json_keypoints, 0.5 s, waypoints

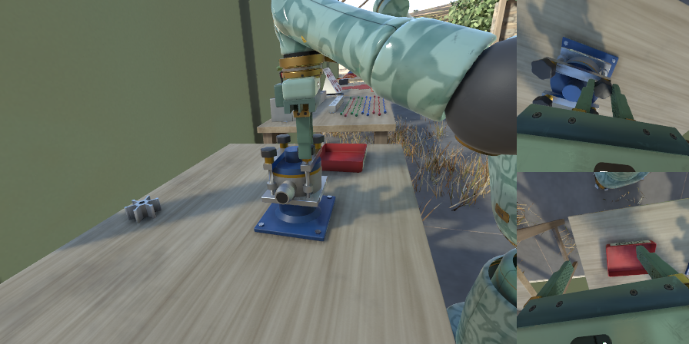R 399 -244 214, 0 0 -100, 0 100 0, 110. L 582 226 168, 0 -2 -100, -1 100 -2, 29. Base. Camera 517 686 309, 30 -88 -36, -95 -28 -11
{"right": {"points": [399.2, -243.5, 334.0, 399.0, -308.5, 214.0, 399.0, -178.5, 214.0]}, "left": {"points": [582.4, 227.9, 287.6, 581.6, 250.3, 167.2, 582.3, 201.5, 168.1]}, "base": [0.0, 0.0, 0.000]}

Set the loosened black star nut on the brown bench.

{"right": {"points": [398.5, -243.9, 333.7, 398.4, -308.9, 213.7, 398.3, -178.9, 213.7]}, "left": {"points": [582.7, 227.9, 291.6, 581.4, 236.3, 171.5, 582.6, 215.5, 171.8]}}
